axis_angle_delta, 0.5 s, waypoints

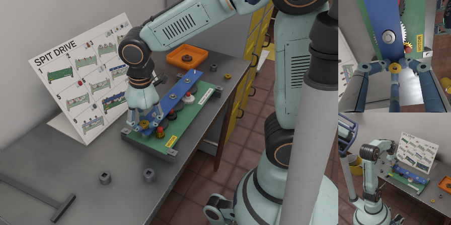R 345 98 956, -1 -1 -100, -75 66 0, 23, tips 0 -19 146, 18 9 146, -17 10 147. Base. Camera 9 547 1499, 36 -65 -67, -87 -50 1

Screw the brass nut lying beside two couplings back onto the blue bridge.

position: 0.0 0.0 0.1; rotation: -0.01 -0.01 -1.00 68.0; gripper: 0.8; thumb: 0.0 1.6 -0.8; index: -2.1 -0.9 -1.1; middle: 2.0 -1.3 -1.2
base: 0.0 0.0 0.0
